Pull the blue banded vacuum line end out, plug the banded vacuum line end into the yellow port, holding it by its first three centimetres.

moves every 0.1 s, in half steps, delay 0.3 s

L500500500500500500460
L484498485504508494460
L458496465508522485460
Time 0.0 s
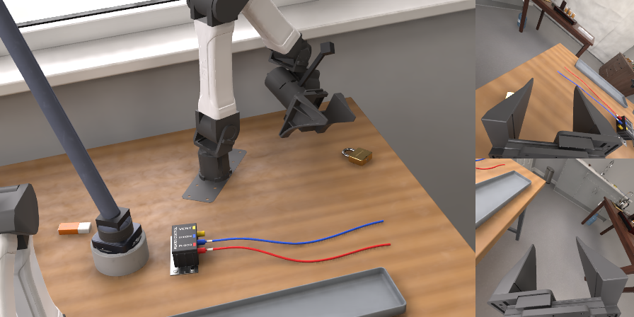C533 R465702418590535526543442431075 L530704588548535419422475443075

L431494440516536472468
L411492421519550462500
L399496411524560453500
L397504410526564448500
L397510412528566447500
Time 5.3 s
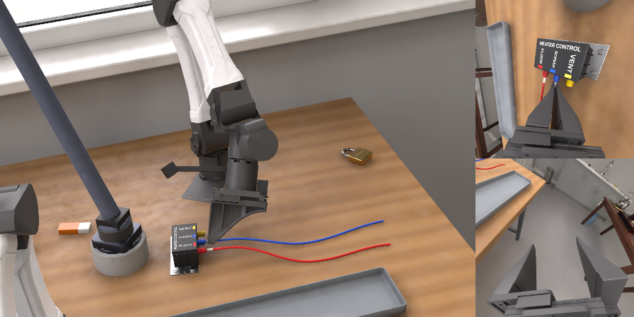C533 R465702418590535527543442431075 L469727528488580441501560580003

L517490494498508505500
L509496496500506504500
hold
hold
hold
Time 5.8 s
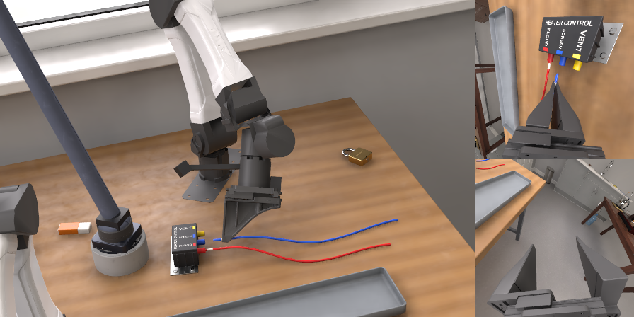C533 R465702418590535526543442431075 L475725528487578439500561579003

L497504517503502501500
L491506533504504503500
L487506542
L487504537504500503500
L490502520501498502500
L492500502497496499500
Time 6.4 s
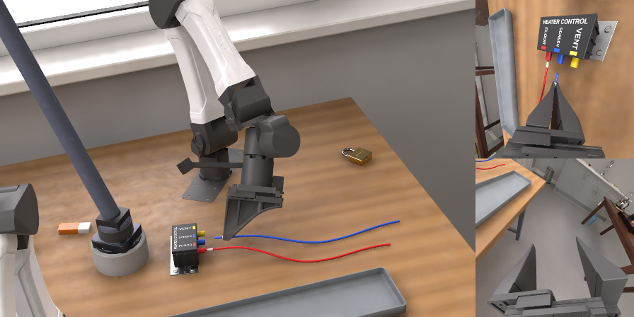C533 R465702418590535526543442431075 L474726532485579441501560580003

L492500497
L490500498499500498500
hold
hold
hold
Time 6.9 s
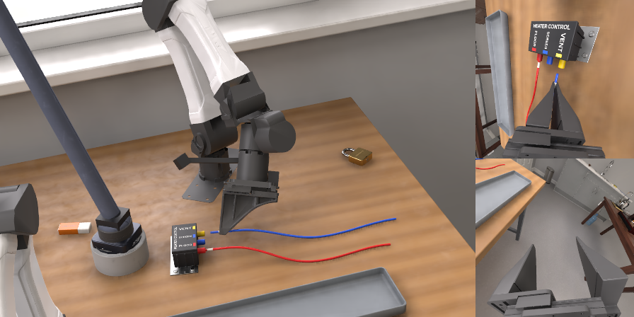C533 R465702418590535526543442431075 L472726534486579440499560580003

L496504502
L493508503502500499500
hold
L496502502
L496500500
hold
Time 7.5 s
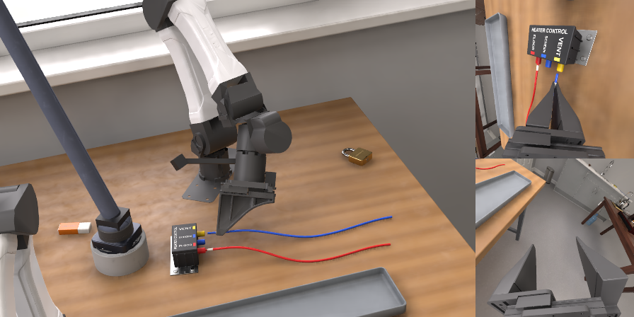C533 R465702418590535526543442431075 L470727535486579441500560580003

L495502503
L493502503
L486502507502502504500
L476502509503506510500
L463502516503510516500
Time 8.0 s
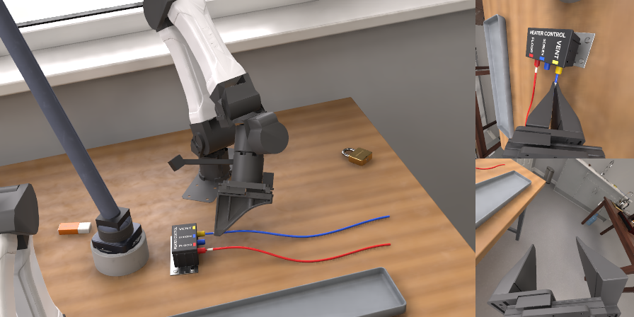C533 R465702418590535526543442431075 L470727535486579441500560580003

L450500520506512522500
L450502522506512522500
L453502523
hold
hold
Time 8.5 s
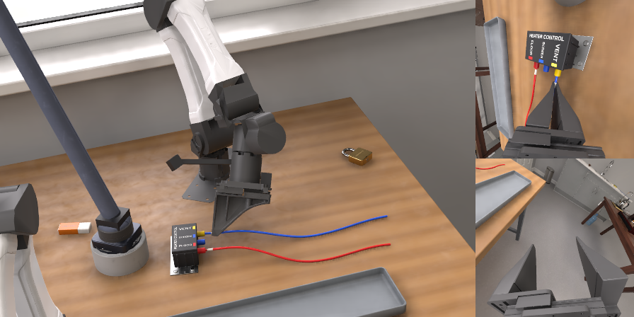C533 R465702418590535526543442431075 L468726534485579441500560580003

L431498531508518530500
L406494541510522540500
L387490552512528548500
L376486560515532555500
L375486563514534557500
hold
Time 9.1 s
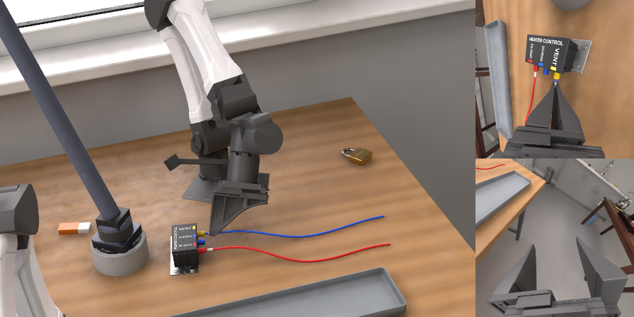C533 R465702418590535527543442431075 L465726534483578440499561580003

L405494548513528540500
L443500530509516522500
L483502510505504506500
L519502493501494493500
L528500489500492491500
